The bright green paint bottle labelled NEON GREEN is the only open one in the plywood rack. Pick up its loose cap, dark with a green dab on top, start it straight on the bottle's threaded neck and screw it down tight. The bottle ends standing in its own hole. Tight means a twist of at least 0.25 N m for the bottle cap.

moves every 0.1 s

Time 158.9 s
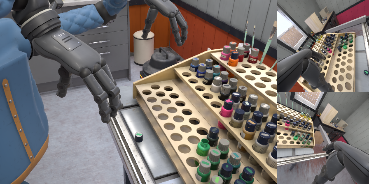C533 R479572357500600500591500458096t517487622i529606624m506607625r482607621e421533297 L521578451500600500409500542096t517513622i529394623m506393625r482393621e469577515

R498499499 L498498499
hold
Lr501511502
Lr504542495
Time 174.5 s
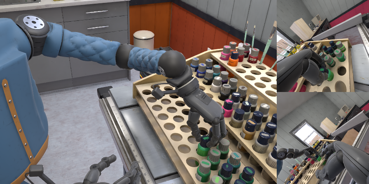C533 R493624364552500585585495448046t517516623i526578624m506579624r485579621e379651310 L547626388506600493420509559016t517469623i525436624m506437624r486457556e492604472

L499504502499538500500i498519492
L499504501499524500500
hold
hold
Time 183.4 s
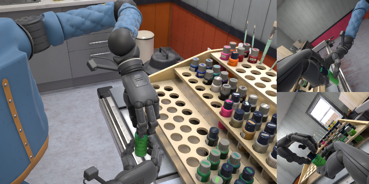C533 R505623381501500600600496499025t517525623i525568624m506567625r486566621e426597289 L504611383508599485450517585032t517478623i526429624m506429624r487459566e489569490

R496499500500515499500e470553496 L498498498500463500500
R496498504500513500500e467563509 L499497498499465499500
R496496506500509499500e467566523 L499497498499473499500
R496497501500507499500e467563532 L499499499500479500500
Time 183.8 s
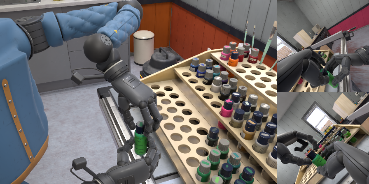C533 R504623382518500598598495482025t517525623i525568624m506567625r486566621e412624292 L504610382515598490417518553032t517478623i526429624m506429624r487459567e494567479

R496497499500507499500e471552537 L499499499500481500500
R497498498500508499500e475542541 L498499499501481500500
R498499498500511500500 L498499499501473500500
R497499499501515500500 L499499499501463501500e505490448
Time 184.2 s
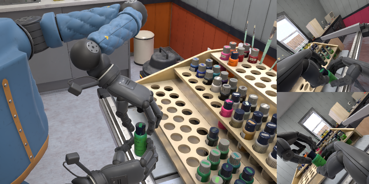C533 R504624381531501595595495469025t517525623i525568624m506567625r486566621e399644310 L504611382517598496404517520032t517478623i526429624m506429624r487459567e497565466

R497498500501518500500e484521540 L499499498500458501500e499475443
R497499500500518500500e476520564 L499498498501457500500e492465445
R496497500500513499500 L499498498501469499500e490472459
R497500501500507500500 L498498501500484499500
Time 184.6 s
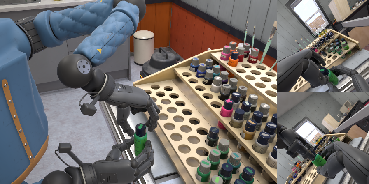C533 R503624381551501586586495449025t517525623i525568624m506567625r486566621e388654335 L504610382517598505407518469032t517478623i526429624m506429624r487459567e496553445

L500499501500494500500e497495492
Re502499498
hold
L498498500
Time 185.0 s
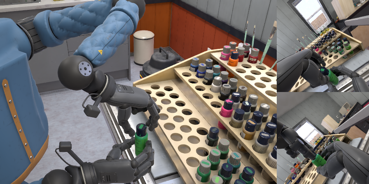C533 R504624381552501586585495448025t517525623i525568624m506567625r486566621e388654336 L504610382516599506407517466032t517478623i526429624m506429624r487459567e495552443

hold
hold
Lt500497500i500503500m500503500
L500498501500500499500t501493499r500500499e498494500
Lt500499500i500501500m500501500r500501500e498494500
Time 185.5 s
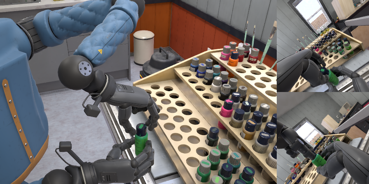C533 R504624381552501586586495448025t517525623i525568624m506567625r486566621e388654336 L505610382517598506408518466027t517475623i526431624m506431624r487459566e495551443

R498498500 Lt500497500i500504500m500504500
Lt500502500m500504500r500500501
Lt500502500
Li500504500m500504500
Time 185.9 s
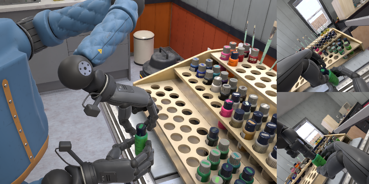C533 R504624381552501586586495448025t518525623i525568624m506567625r486566621e388654336 L504610382517598506407518467025t517476623i525435624m506435624r487460567e494550443

Li500504500m500504500
Lm500504500
Li500502500m500504500
Li500499500m500504500
Lm500502500
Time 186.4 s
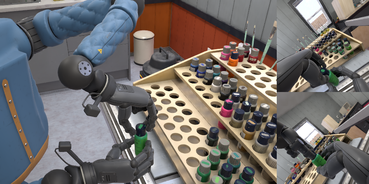C533 R503624381552501586586495448025t517525623i525568624m506567625r486566621e388654336 L505610382517598506408518467022t517477623i525437625m506440625r487460567e494550443

Lt501485497i499507498m500506497r500500498
Lt502476494i499512497m500510495r500500497
Lt501482495i499509497m500508496
R499498500500499500500 L499499500500503500500t502480494i499510496m500509495r500500497e499497502
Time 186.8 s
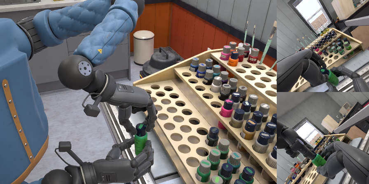C533 R504624381551500586586495449025t517525623i525568624m506567625r486566621e388654336 L504610382517598506407518467017t517473623i525438624m506440624r487460564e494550443

R500498500500494500500 L499499500500519500500t503476492i499513495m500511494r500500497e497487518
R501498500501489499500 L498498501500535500500t503474491i499514495m500512494e498487539
R501498500501486499500r500494498 L498498502500543500500t503472490i499516495m500513494r500500497
R501499500500485500500 L498500502500545500500t503471490m500514494r500500497
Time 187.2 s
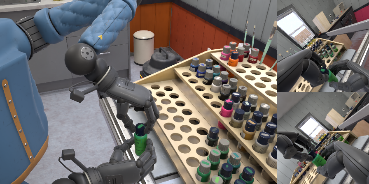C533 R504623381539499592592495461025t517525623i525568624m506567625r486566621e394650320 L504610382517598499402517509016t517473623i525438624m506441623r487460561e493547458

R501498500499485500500 L499499502499544499500t504469489i499518494
R500497501500486500500 L499499502499543499500t504466486i498520492m500517492r500499497
R500497502500488500500 L499499501500537500500t505462483i498521491m500518490
R501498500500491501500 L499499501500530500500
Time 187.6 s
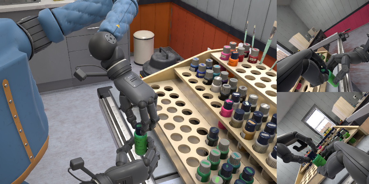C533 R504623382518499598598494482025t517525623i525568624m506567625r486566621e408630295 L504610383513598488429517569016t516472623i525438625m506441624r487459558e490554481

R501499497500493501500 L500500500500527500500r500499499e492503522
R500499497499494501500 L499499500499522500500
R499498498499495501500 L498498500499514500500
R498499499 L498498500499507499500
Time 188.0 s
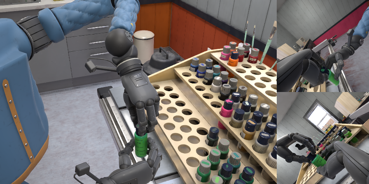C533 R504623381511500599599495489025t517525624i525567624m506567625r486566620e419610287 L504610383509598484451518585016t517472623i525438625m506441624r487458557e487555488

Rm500486494r500495499
hold
L498498500500500500500
hold
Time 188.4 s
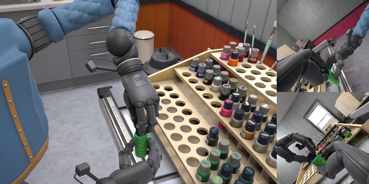C533 R504624381510500599599495490025t517525624i525567624m506567625r486566621e420609287 L504610383509598484452518586016t517472623i525438625m506441624r487458557e487555489

hold
L498499500501507500500
L497499500501517500500e498496503
L498499500500523500500t505464484i498522490r500499499
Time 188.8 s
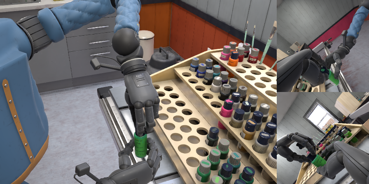C533 R504624381511500599599495489025t516525624i525567624m506567625r486566621e419609287 L504611383506599484466517592015t518472623i525438625m506441624r487458557e487555489

L499499500500525500500
L499499500500525500500e506519498
L499498500499523500500
L498498500499517500500t500464484i498524490m500516492
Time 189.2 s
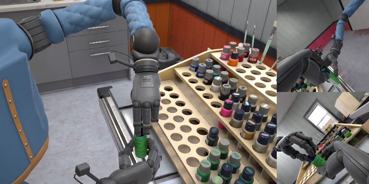C533 R504624381511500599599495489025t516524624i525566624m506566624r486566620e419609287 L504611383500598482498518598015t522471623i525437625m506443624r486457556e488560490

L497498500500511500500
L496498500500508499500
L497498500500507499500t497465485m500515492
L497498500500506500500
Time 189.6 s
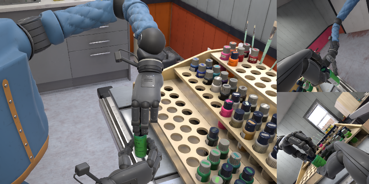C533 R504624381511500599599495489025t516524624i525566624m506566624r486566620e419610287 L504611383498598482509518598014t522471623i525437625m506443624r486457556e489563489

L497499500500506500500
Ri499484495m500488496 L497499500500507500500t496465484
L497498500500507500500
L497498500500507500500
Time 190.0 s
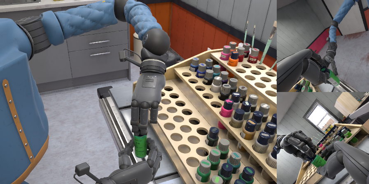C533 R504624381511500599599495489025t516524624i525566624m506566624r486566620e419610287 L504611383497598482517519597014t522471623i525437625m506443624r486457556e490565488

L497498500501507500500
L497498500501507500500t494465485m500514492
L497499501500507500500
L497499501500507500500
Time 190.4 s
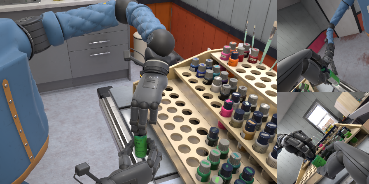C533 R504624381511500599599495489025t516524624i525566624m506566624r486565620e419610287 L504611383495598482524518595014t522471623i525437625m506443624r486457556e491566486

L497498500500507500500
L497498500501507500500
Rt507541482i499484494r500496499 L497498500501507500500t493465484
hold
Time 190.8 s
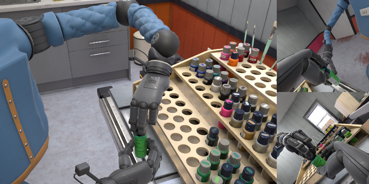C533 R504624381511500599599495489025t517524624i525566624m506565624r486565620e419610287 L504611383493598483532518593015t521471623i525437625m506443624r486457556e492567484

L497498501500503500500
hold
hold
R498498500500500500500 L497499500
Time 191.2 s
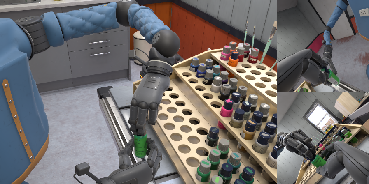C533 R505624381512500599599495489025t517524624i525565623m506565624r486565620e419610287 L504611383493598483533519592015t520471623i525437625m506443624r486457556e492568484

hold
Lt493465484
hold
Rt505536486i499487496m500491497r500498500 L497499501501500499500
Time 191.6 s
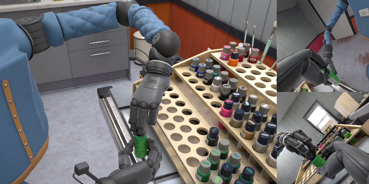C533 R505624381512501599599494488025t517524624i525565623m506565624r486565620e418612287 L504611383493598483533519593015t520471623i525437625m506442624r486457556e492568484

Rt502516496i500494499m500496499r500499500 L497499501501490499500
R498498501t500499500i500501500m500501500r500501500e505492500 L496499500501477499500e492485513
L496498500501476499500t494466484m500517491e491479513
Rt500500499i500502500m500502500r500502500 L497497500500486499500
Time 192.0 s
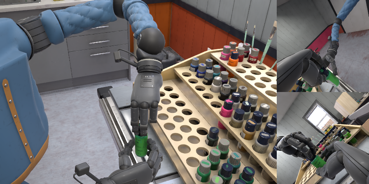C533 R505624380512500599599495488029t517521624i525566623m506566624r486565620e418611287 L504611383499599483508517598015t509471622i525440624m506439625r486457556e489562488

Rt500499499i500502500m500502500r500502500 Lt505466486i498520491m500520489
Rt500496499i500504500m500504500r500504500 Lt513466487i499515493m500521488
Rt500494500i501510501m500507501r499508501 Lt518466488i499512494m500522488
Rt500497500i501513501
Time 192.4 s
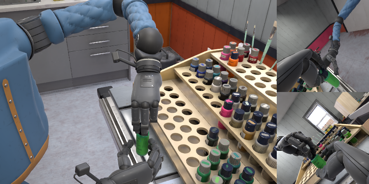C533 R505624381511500599599495489038t517518623i526573624m506571624r485571620e419610287 L504611383500598483504517598013t503472621i524445623m506440625r486457556e489561489

Ri501512501 Lt518464487i499513494
Rt500501500i500503500m500502500 Lt517463485m500520489
R497499497500501500500t500498500i500500501m500504500r500504500
R492499489501505500500t500498500i500497500
